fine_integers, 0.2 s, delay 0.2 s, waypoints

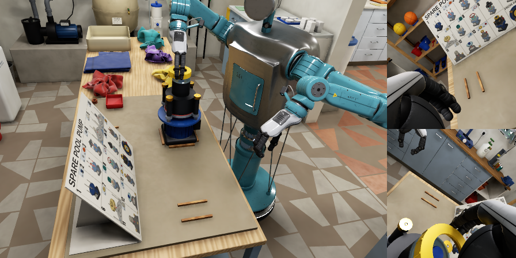R 494 -19 317, -1 0 -100, 57 82 -1, 76, tips 16 1 125, 24 92 125, 7 93 125. L 432 391 214, 0 0 -100, -100 0 0, 31, tips 15 -24 124, 24 -70 126, 6 -70 125. Base. Camera 995 765 735, -48 -65 -59, -83 56 7
49388,-1871,31714,-9348,-29921,88,7631,1575,123,12479,2369,9231,12528,650,9277,12541,43182,39074,21392,22178,-22231,52,3079,1539,-2391,12417,2412,-6983,12559,638,-6957,12540,0,0,0

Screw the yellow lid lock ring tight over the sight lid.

48795,-1560,29193,-9330,-29869,176,6137,1578,2823,12379,2298,7802,12545,660,8094,12416,43187,39071,21428,22136,-22274,71,3075,1545,-2312,12500,2406,-7024,12558,640,-6888,12497,19,40,3
